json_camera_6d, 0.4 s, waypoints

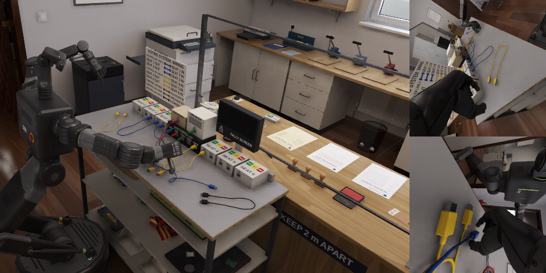R -294 131 1886, -25 25 94, -96 5 -27, 22, tips 15 21 125, 15 73 126, 6 43 74, -10 41 65, -21 39 60. L -671 -366 2291, 17 72 67, -67 -42 62, 20, tips 15 -22 124, 15 -71 126, 7 -43 74, -10 -40 66, -21 -39 59. Base. Camera 1941, 9 -87 -49
{"right": {"position": [-0.294, 0.131, 1.886], "rotation": [0.116, 0.968, -0.222, -0.961, 0.053, -0.272], "gripper": 0.022, "thumb": [0.015, 0.021, 0.125], "index": [0.015, 0.073, 0.126], "middle": [0.006, 0.043, 0.074], "ring": [-0.010, 0.041, 0.065], "little": [-0.021, 0.039, 0.060]}, "left": {"position": [-0.671, -0.366, 2.291], "rotation": [-0.726, 0.555, -0.406, -0.666, -0.418, 0.618], "gripper": 0.020, "thumb": [0.015, -0.022, 0.124], "index": [0.015, -0.071, 0.126], "middle": [0.007, -0.043, 0.074], "ring": [-0.010, -0.040, 0.066], "little": [-0.021, -0.039, 0.059]}, "base": [0.000, 0.000, 0.000]}

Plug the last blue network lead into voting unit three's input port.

{"right": {"position": [-0.291, 0.098, 1.866], "rotation": [0.123, 0.967, -0.221, -0.959, 0.058, -0.278], "gripper": 0.023, "thumb": [0.015, 0.022, 0.125], "index": [0.016, 0.073, 0.125], "middle": [0.006, 0.043, 0.073], "ring": [-0.010, 0.041, 0.065], "little": [-0.021, 0.039, 0.060]}, "left": {"position": [-0.671, -0.366, 2.291], "rotation": [-0.726, 0.555, -0.406, -0.666, -0.419, 0.617], "gripper": 0.020, "thumb": [0.015, -0.023, 0.124], "index": [0.015, -0.071, 0.126], "middle": [0.007, -0.043, 0.074], "ring": [-0.010, -0.040, 0.066], "little": [-0.021, -0.039, 0.059]}, "base": [0.000, 0.000, 0.000]}
